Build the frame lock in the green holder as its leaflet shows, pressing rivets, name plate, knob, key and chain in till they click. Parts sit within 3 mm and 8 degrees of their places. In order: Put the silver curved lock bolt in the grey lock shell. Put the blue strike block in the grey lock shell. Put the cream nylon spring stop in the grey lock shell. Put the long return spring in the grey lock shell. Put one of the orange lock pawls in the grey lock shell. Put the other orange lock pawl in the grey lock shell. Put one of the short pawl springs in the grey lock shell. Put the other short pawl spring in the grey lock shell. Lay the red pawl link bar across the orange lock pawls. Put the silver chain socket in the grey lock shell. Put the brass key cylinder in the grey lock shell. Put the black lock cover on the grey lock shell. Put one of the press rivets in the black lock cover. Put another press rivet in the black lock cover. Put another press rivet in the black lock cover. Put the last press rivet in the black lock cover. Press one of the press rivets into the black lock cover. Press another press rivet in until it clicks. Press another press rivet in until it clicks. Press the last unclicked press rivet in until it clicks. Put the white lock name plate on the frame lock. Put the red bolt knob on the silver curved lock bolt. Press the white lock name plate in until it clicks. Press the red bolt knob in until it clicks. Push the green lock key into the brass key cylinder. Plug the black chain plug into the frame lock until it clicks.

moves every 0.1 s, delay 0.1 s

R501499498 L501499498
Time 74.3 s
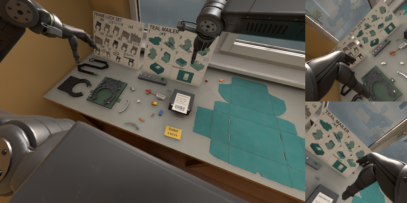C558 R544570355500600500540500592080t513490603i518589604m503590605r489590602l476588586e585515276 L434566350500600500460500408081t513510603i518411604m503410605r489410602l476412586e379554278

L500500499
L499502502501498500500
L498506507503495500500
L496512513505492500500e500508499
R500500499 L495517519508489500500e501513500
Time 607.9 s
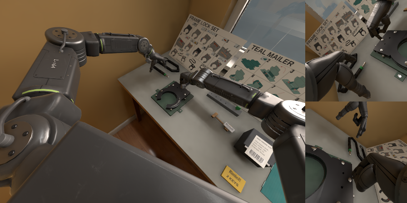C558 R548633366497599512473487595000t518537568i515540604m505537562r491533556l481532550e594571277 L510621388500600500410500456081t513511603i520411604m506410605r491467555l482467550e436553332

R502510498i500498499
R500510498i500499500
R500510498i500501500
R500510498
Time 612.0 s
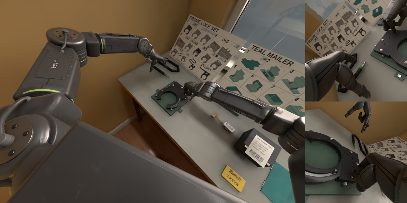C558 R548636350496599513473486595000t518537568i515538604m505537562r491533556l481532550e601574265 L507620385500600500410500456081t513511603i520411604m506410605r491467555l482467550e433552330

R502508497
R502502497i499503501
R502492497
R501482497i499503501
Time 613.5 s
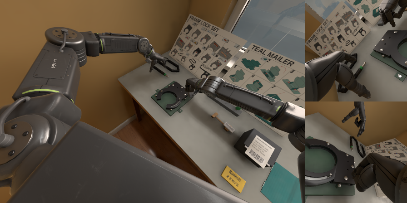C558 R552629351497599512473488596000t518537568i514540604m505537562r491533556l481532550e606570267 L510621388500600500410500456081t513511603i520411604m506410605r491467555l482467550e436553332

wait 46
Ri500501500
Rt499500510i499510503
Rt498490528i498527504
Rt496468536i498541501l501500500
Rt496457526i499538497
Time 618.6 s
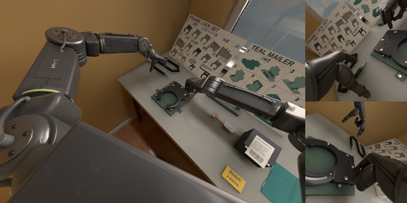C558 R552630351497599512473488596001t517534586i513557608m505537562r491533556l481532550e606570267 L510621388500600500410500456081t513511603i520411604m506410605r491467555l482467550e436553332

Rt497462509
Ri500511497
Rt499491498
hold
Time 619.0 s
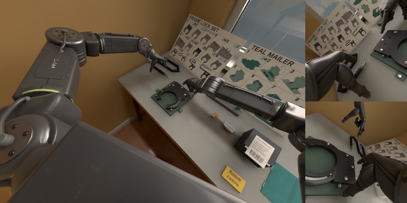C558 R552630351497599512473488596058t513492604i512588604m505537562r491533556l482532550e606570267 L510621388500600500410500456081t513511603i520411604m506410605r491467555l482467550e436553332

hold
R492496500499502498500t500510501i500495501
R483494502498505496500t500512501i500490501
R471493505497509494500t500512501i500489501
R462494507496512492500t500512500i500488500
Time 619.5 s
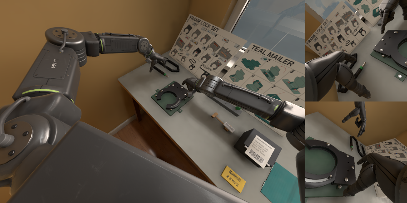C558 R550629351499599511475489596050t513497604i512583605m505537562r491533556l482532550e605570268 L510621388500600500410500456081t513511603i520411604m506410605r491467555l482467550e436553332

R454496508495514490500t500512500i500487500
R449498509494515489500t500512500i500488500e442499538
R450500508494514490500t500511500i500488500e438499535
R453502507495513491500t500509500i500490500e439497529
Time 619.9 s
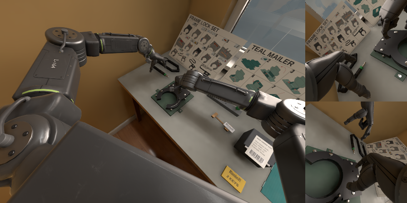C558 R536628354510599504489497599028t512511605i512567605m505537562r491533556l482532550e591570279 L510621388500600500410500456081t513511603i520411604m506410605r491467555l482467550e436553332

R461503506496511492500t500507500i500495500e445499521
R469504504496509493500t500502500i500496500
R479504503497507495500t501503499i501495499l501501500
R486504501498504497500t502516495i503482495m500500498r500501498l501501499
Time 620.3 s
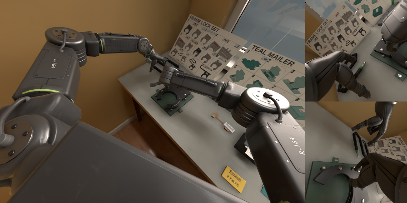C558 R523629356519598496503503600015t512520605i512559605m505536562r491533556l482532550e572570287 L511621388500600500410500456081t513511603i520411604m506410605r491467555l482467550e436553332

R492502500t500505499i500496499m500501500r500501500l501500500
R497501499t501513497i501489497m500500498r500500498l500500499
Rt499492503i498510503m500500501r500500501l500500501
Rt499492502
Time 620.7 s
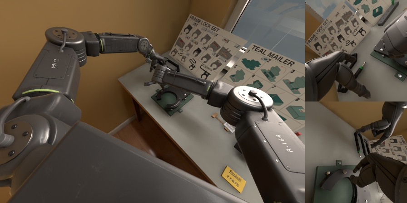C558 R519630357522597493506505600001t513529602i514549603m505537561r491534555l482533550e566570289 L511621388500600500410500456081t513511603i520411604m506410605r491467555l482467550e436553332

hold
hold
Ri500501500
hold
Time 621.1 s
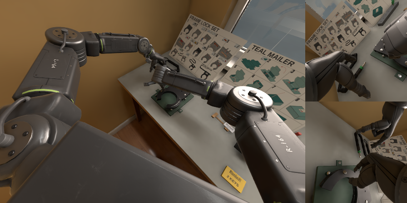C558 R519630357522597494506505600012t512522604i513557606m505537562r491534556l482533550e566570289 L511621388500600500410500456081t513511603i520411604m506410605r491467555l482467550e436553332

hold
hold
hold
hold
R500499499
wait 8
R497503500500501500500
R494508501
R492513501e485513499
R492516501e485518497
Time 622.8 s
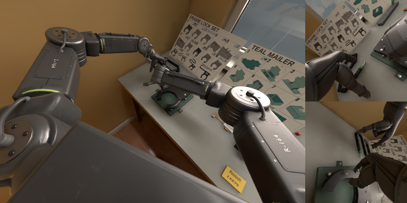C558 R518631357522597493507505600013t512521604i513557605m505537562r491534556l482533550e564571289 L511621388500600500410500456081t513511603i520411604m506410605r491467555l482467550e436553332

R495514500e488516497
R498511499
hold
hold
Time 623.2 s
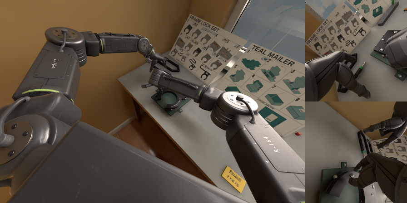C558 R516636358522597493507506600013t512521604i513557605m505537562r491534556l482533550e561576288 L511621388500600500410500456081t513511603i520411604m506410605r491467555l482467550e436553332

hold
hold
Rt500503500i500497500
Rt500505500i500495500
Rt500505500i500495500
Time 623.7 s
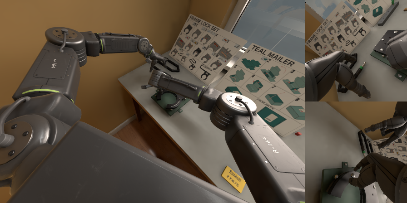C558 R516637358522597493507505600011t512523604i513556606m505537562r491534556l482533550e561576288 L511621388500600500410500456081t513511603i520411604m506410605r491467555l482467550e436553332

Rt500505500i500494500
Rt500504500i500494500
Rt500504500i501494500
Rt500505500i501493499
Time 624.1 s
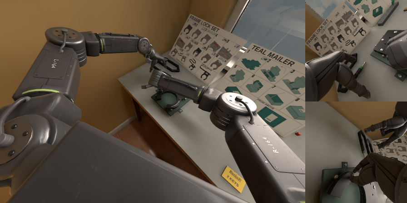C558 R516637358522597493507505600003t512528605i513550606m505537562r491534556l482533550e561576288 L511621388500600500410500456081t513511603i520411604m506410605r491467555l482467550e436553332

Rt500499500i501492499
Rt501504499i501494498r500500499l500500499
Rt501505498i501494498m500500497r500500497l500500498
Rt501509498i501493498
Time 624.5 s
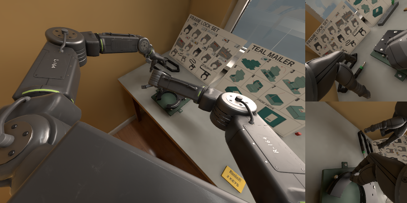C558 R516637358522597493507505600000t512529605i514545606m505537562r491534555l482533550e561576288 L511621388500600500410500456081t513511603i520411604m506410605r491467555l482467550e436553332

Rt501509498l501500498
R501501498t501508498i501494498m500500497r500500498l501500498
Rr500500498
Rl500500498
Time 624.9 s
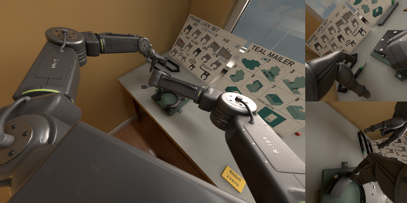C558 R516637358522597494507505600000t513530605i514542605m505537558r491534552l482533547e561576288 L511621388500600500410500456081t513511603i520411604m506410605r491467555l482467550e436553332

R501501499
hold
Ri500497499r500501499l500501499
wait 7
R501498498
R502495498
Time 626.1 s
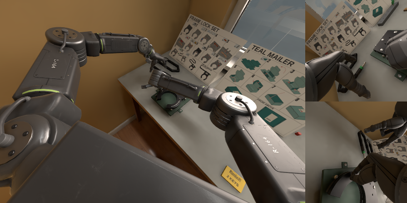C558 R516637358522597493507505600000t513530605i514541605m505537557r492535550l482534545e561576288 L511621388500600500410500456081t513511603i520411604m506410605r491467555l482467550e436553332

R506488497
R510483497t500508498i501496498m500500499
R511482496
R509486496
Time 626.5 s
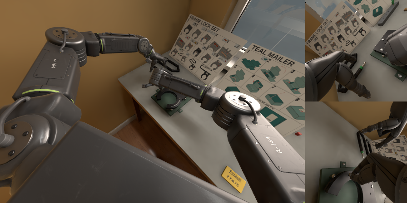C558 R517634357522597493507505600000t513532604i514540605m505537557r492535550l482534545e563575288 L511621388500600500410500456081t513511603i520411604m506410605r491467555l482467550e436553332

R506491497i500498499m500500501l500500501
Rt501507499r500500501
Rm500500502
Ri500499500r500500501l501499501
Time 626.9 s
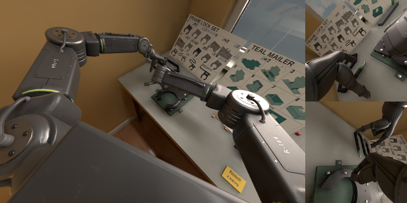C558 R519630357522597493507505600000t512531605i515539604m505537557r492535551l482534546e566573288 L511621388500600500410500456081t513511603i520411604m506410605r491467555l482467550e436553332

Rt501505499i500501501m500500502r500499502l501499502
Ri500501500m500500503r500499503l501499502
Rt500507498i500497499l500500502
Rt500506498i500498499m500500501r500500501l500500501
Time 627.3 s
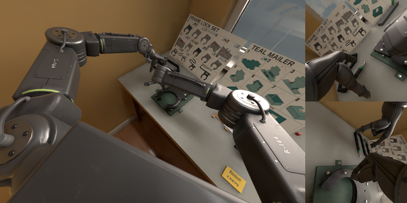C558 R519630357522597493507505600000t512533605i514542605m505537559r492534553l482533548e566573288 L511621388500600500410500456081t513511603i520411604m506410605r491467555l482467550e436553332

Rt500504499i500499500
Rt501505498i501498499
hold
Rt501506498i501497499r500500499
Rt501504499i500499500
Ri499500500r500501500
Rt501505498i500499499r500500501
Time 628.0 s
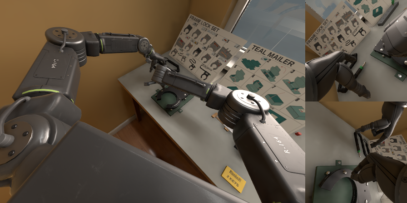C558 R519630357522597493507505600000t512533605i515542605m505537560r492534553l482533549e566573288 L511621388500600500410500456081t513511603i520411604m506410605r491467555l482467550e436553332

Rt501506498i501496498m500500499r500500499l500500499
Rm500500498r500500498
Rt500504499i500499500
Rt500503499i500501500m500499500r499500500
Rt500504499m500500501r500500501l500500501
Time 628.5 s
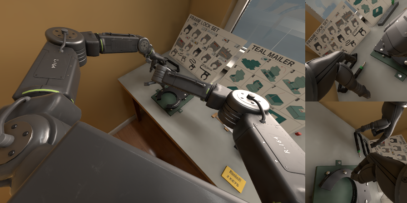C558 R519630357522597493507505600000t512533605i515541605m505537559r492534552l482533548e566573288 L511621388500600500410500456081t513511603i520411604m506410605r491467555l482467550e436553332

Rt501506498i501497499l501500500
Rt501504498i500499499m500501500r500501500
Rt501504499r500500499
Rr499500500
Rr500499500
Rt500504499i500501500r500500501
Ri500502500m500500501l500500501
Rt500503499r500500501
Rt501503499r500500501
Ri500501500m500500501
Ri500502500
Rt500495501i499512503
Rt500480502i498527503
Rt500467501i498542499m500500501r500500501l500500501
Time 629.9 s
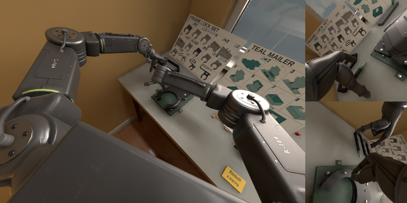C558 R519630357522597493507505600000t512532605i515543606m505537561r492534554l482533549e566573288 L511621388500600500410500456081t513511603i520411604m506410605r491467555l482467550e436553332

Rt501465498i499538496
Rt501475497m500500501r500500501
Rt501485496
Rt500493498
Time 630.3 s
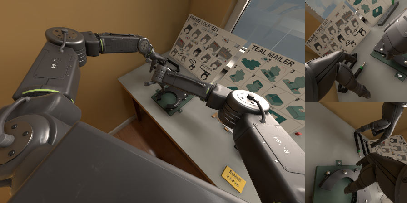C558 R519630357522597493507505600052t512496605i513583606m505537562r492534555l482533550e566573288 L511621388500600500410500456081t513511603i520411604m506410605r491467555l482467550e436553332

hold
Rt500502501i500499500
Rt500508501i499494499
R501500499500499500500t500511498i499488491
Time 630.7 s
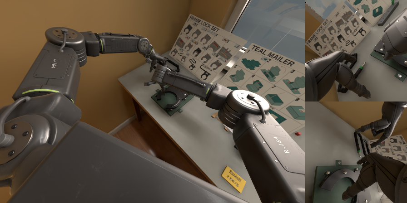C558 R519630357522597493507505600059t512490603i513586605m505537562r492534555l482533550e566573288 L511621388500600500410500456081t513511603i520411604m506410605r491467555l482467550e436553332

R501501499501498501500t500513492i500490490
R501501499501497501500t500512487i500490487
R501501499501496501500t500510489i501490493
R501501499501496501500t501511493i501490496
